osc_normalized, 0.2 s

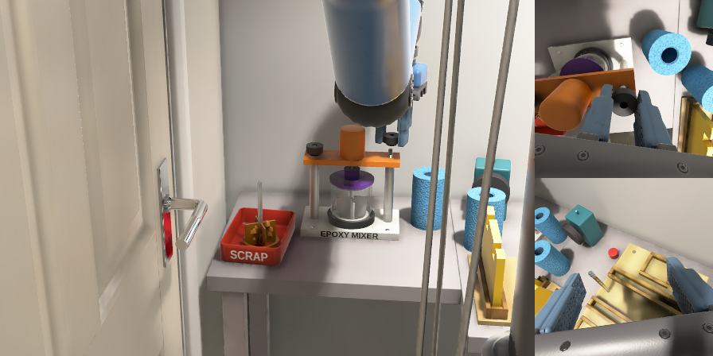R 581 -234 196, 60 49 -63, 63 -78 -1, 94. L 621 167 164, 0 1 -100, -30 -95 -1, 27. Base. Camera -775 181 666, 91 13 -38, 13 -99 -1

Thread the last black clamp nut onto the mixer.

[0.000, 0.000, 0.000, 0.000, 0.000, 0.000, -1.00, 0.002, 0.006, -0.020, -0.014, -0.001, 0.002, 0.97, 0.000, 0.000, 0.000]
